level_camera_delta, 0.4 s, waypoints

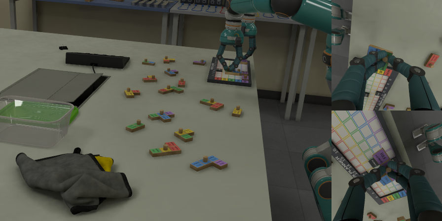R 373 454 1918, 0 100 0, 83 0 -56, 2, tips 0 -10 145, 12 10 147, -12 8 147. L 274 443 1670, 0 100 -1, -99 0 -12, 2, tips 0 10 146, 12 -8 147, -12 -10 147. Base. Camera 539, 2 36 93, 100 -7 0

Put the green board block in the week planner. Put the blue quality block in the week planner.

R522519563500511500498t500502499i500498499m500499499 L526499607500499500498t500497499i500502499m500502499
